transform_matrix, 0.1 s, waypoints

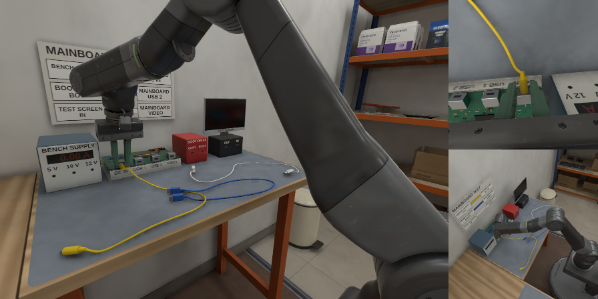R 705 182 65, 20 0 -98, 0 100 0, 19. Base. Camera 68 310 263, 75 -61 -26, -62 -78 3
matrix: -0.980 -0.004 0.201 0.705 -0.004 1.000 0.001 0.182 -0.201 0.000 -0.980 0.065; gripper: 0.019
base: 0.000 0.000 0.000

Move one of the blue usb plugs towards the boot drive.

matrix: -0.978 -0.094 0.184 0.695 -0.092 0.996 0.017 0.179 -0.185 0.000 -0.983 0.082
